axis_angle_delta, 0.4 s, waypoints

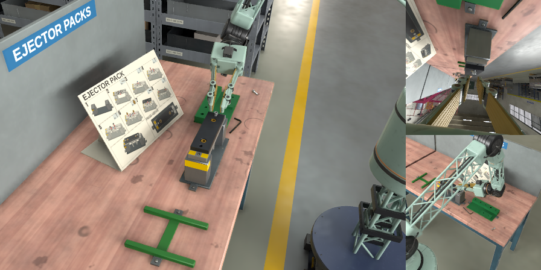R 216 -736 168, 93 7 -35, -8 100 0, 23. Camera 1184 -546 821, -76 -18 -63, -28 96 6

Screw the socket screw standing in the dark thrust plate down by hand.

position: 0.4 0.0 0.1; rotation: -0.15 0.93 0.34 26.0
